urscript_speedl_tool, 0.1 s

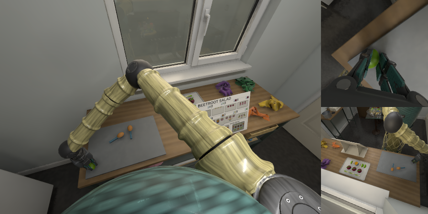R -424 790 239, 1 100 0, 57 0 82, 21. Base. Head -15 48. Camera 820, 0 74 67, 100 0 0

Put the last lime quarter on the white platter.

speedl(in_tool([0.000, 0.000, -0.054, 0.00, 0.00, 0.00]), a=5)
rq_move(220)
set_base([0.000, 0.000, 0.00])
set_head([0.00, 0.00])
